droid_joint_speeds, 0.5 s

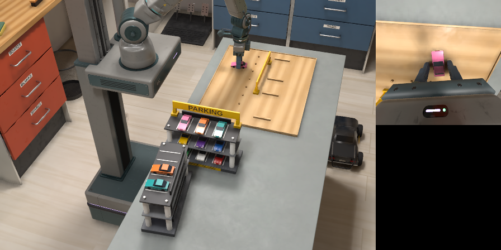R joints -20 47 21 114 -37 25 61, 426 273 849, 0 0 -100, -13 99 0, 46. Torso joints 589. Base. Camera 801 -1412 2041, -26 69 -67, 95 32 -4

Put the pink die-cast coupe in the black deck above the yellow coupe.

[0.00, 0.00, 0.00, 0.00, 0.00, 0.00, 0.01, 1.00, 0.000, 0.000, 0.000, 0.000]
